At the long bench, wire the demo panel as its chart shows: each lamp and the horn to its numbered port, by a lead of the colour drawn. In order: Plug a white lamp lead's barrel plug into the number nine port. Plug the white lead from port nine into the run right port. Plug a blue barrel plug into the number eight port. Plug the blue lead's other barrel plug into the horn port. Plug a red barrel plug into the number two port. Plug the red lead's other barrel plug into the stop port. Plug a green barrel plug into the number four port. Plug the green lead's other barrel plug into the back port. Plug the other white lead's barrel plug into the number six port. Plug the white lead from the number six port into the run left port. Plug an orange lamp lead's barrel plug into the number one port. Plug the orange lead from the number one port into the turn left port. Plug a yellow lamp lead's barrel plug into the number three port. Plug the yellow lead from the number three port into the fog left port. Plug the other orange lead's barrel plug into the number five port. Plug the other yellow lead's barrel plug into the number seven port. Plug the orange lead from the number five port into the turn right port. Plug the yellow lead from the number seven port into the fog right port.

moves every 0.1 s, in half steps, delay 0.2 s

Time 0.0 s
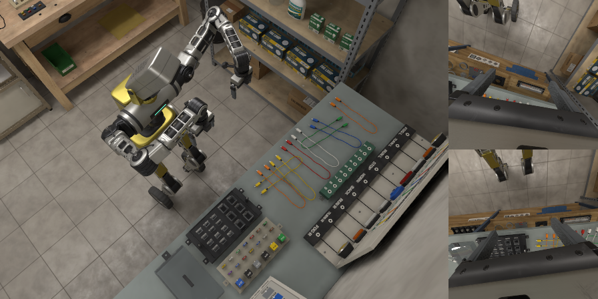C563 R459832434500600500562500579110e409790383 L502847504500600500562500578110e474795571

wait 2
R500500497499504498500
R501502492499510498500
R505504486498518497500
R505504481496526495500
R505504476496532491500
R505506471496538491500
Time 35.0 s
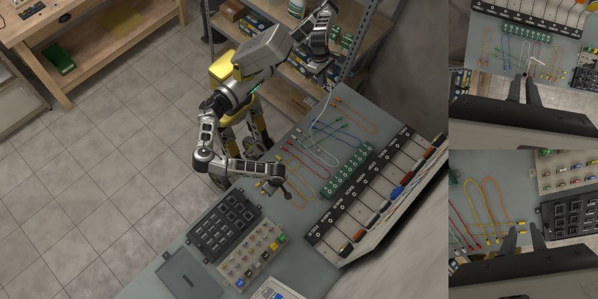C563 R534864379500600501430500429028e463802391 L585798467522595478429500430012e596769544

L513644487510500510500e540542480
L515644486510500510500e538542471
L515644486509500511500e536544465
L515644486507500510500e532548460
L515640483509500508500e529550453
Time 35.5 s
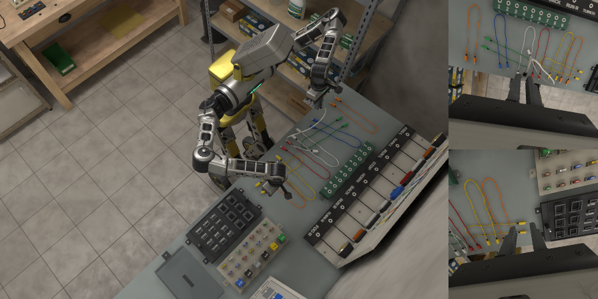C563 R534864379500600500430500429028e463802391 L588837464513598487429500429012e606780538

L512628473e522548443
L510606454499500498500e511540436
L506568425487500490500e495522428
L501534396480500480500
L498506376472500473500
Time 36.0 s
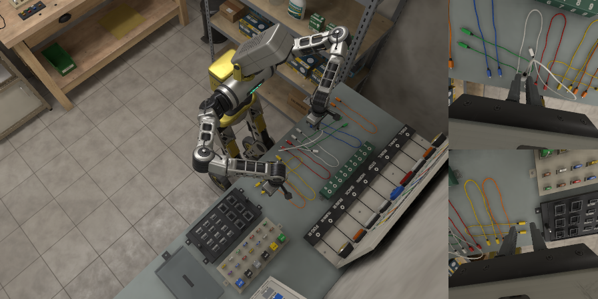C563 R534864379500600500430500429028e463802391 L591871455510599491429500429012e610791521

L497492364469500469500
L497486361467502467500
L497488364467502467500
L505496375467500470500
L513506392468500472500e449524433
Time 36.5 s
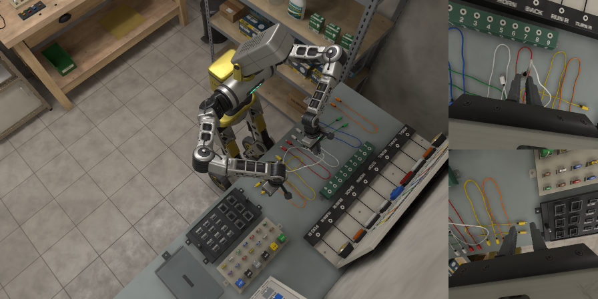C563 R534864379500600500430500429028e463802391 L590872422533588467429501430012e597793496

L520512424475500477500
L520512454482500483500
L513506477
hold
L502496499499500498500
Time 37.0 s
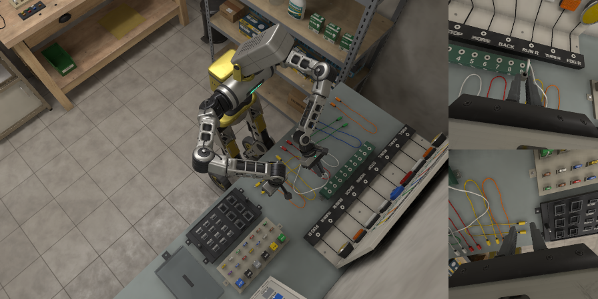C563 R534864379500600500430500429028e463802391 L594875401549571450429500430012e590799485

hold
hold
hold
hold
L516506485e508520497
L534516469e514544492
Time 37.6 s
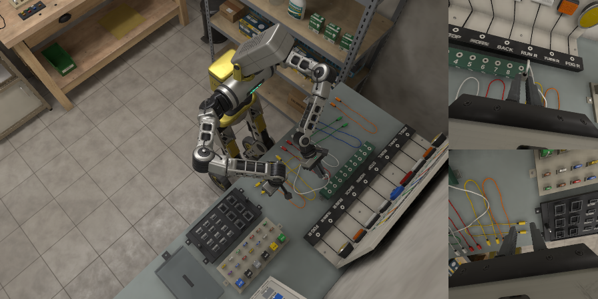C563 R534864379500600501430500429028e463802391 L594875400550570449429500430012e589799485

L547528459
L546534458499500498500
L531544469e502560486
L513552485e507562492
L506546495e501540494
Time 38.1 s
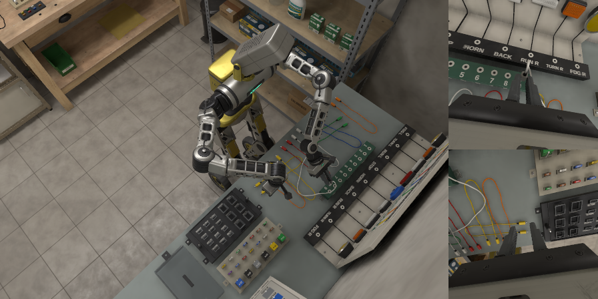C563 R534864379500600500430500429028e463802391 L603881392550570450429500430012e591813482

L502534499e498522497
L500524500
L498522501
L500524500e500524497
L500534500e505536504
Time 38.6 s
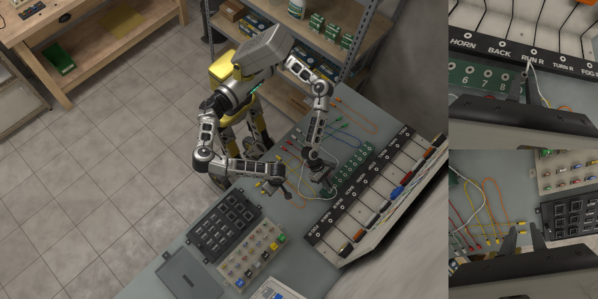C563 R534864379500600501430500429028e463802391 L605891390550570449429500430012e591820481

L501542502
L501546502
hold
L501538502
hold
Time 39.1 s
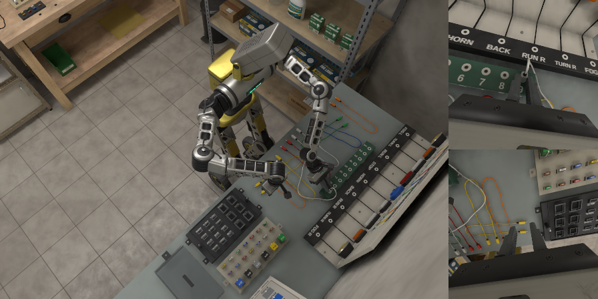C563 R533863380500600500430500429028e463802391 L605894390552567447429500430012e591824481

hold
L498518501
L498498501
L498494501
hold
hold
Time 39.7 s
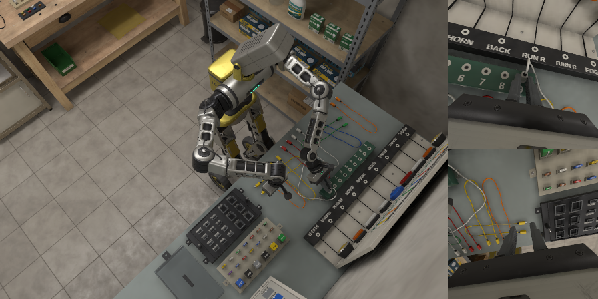C563 R534864379500600501430500429028e463802390 L605894390551569449429500430012e592824481

hold
L497494502500500500510
hold
hold
hold
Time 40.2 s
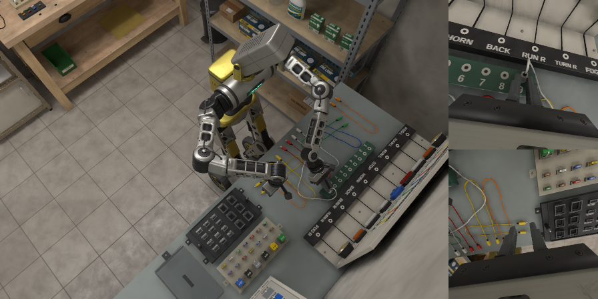C563 R534864379500600501430500429028e463802391 L604893390550570449429500430022e592823481

hold
hold
hold
L495494504
L487484513
L473462528
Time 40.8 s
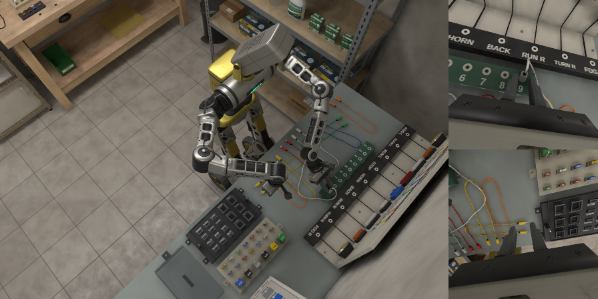C563 R534864379500600501430500429028e463802391 L604893391550570449429500430022e592822482

L459442542
L447426553501500502500
L441422561506500505506e510426530
L443432557518498517500
L449448552529498528500
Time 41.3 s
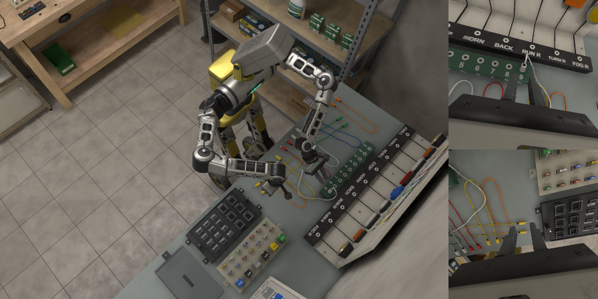C563 R534864379500600501430500429028e463802391 L594879401549571449428500430024e597808488

L457466546540500540500
L460478540544500544500
L469484529536500538500
L478490517525502526500
L489496509513502513500
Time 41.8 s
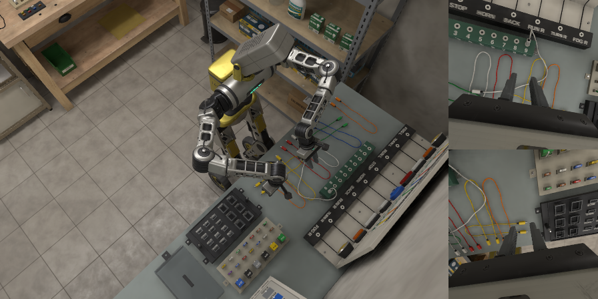C563 R534864379500600501430500429028e463802391 L582868414525593475429500429028e598803491

L497498502504500505500
L500500500
hold
hold
R511504514502510503500e517490502 L512500516503500500500
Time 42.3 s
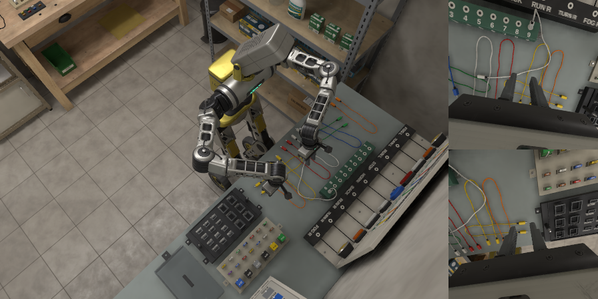C563 R534864379500600501430500429028e463802391 L580867415517597482429500430028e598804491

R525512536505520506500 L527498535504500502500
R547520562511534511500 L548496559505498506500
R563526585520548513500 L564494580509498508500
R574530600524556512500 L574494594510500510500
R579532606526560511500 L577494600510500510500
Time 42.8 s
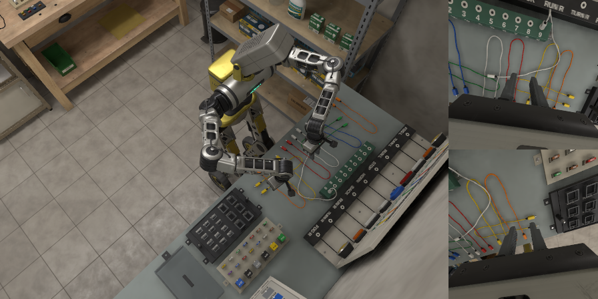C563 R541867389495600508417500444028e471801391 L587866424514598486429500429028e603803497

R581532606527560509500e579516515 L578492602510500510500
R584530607529560505500e571520517 L579492600513500510500
R586530606528562501500e558528513 L576494596513500510500
R587532604530562497500e549534511 L568494589510498510500
R589532603532560493500e540536510 L552494568508498507500
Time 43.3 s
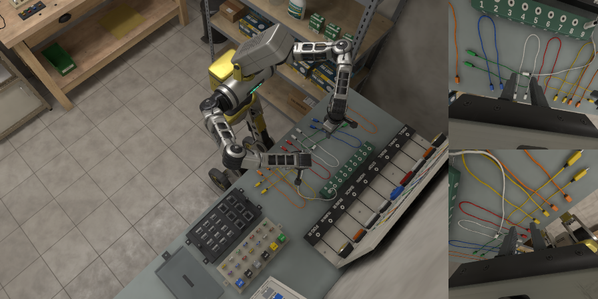C563 R566876420500593537400500502028e496807395 L610864454504600496429500429028e617805527

R589532603534560489500e534540509 L534496544505500504500
R587532597535558486500e533540510 L516498521
R581530586532554483500
R561522564523542485500
R539514541516528488500
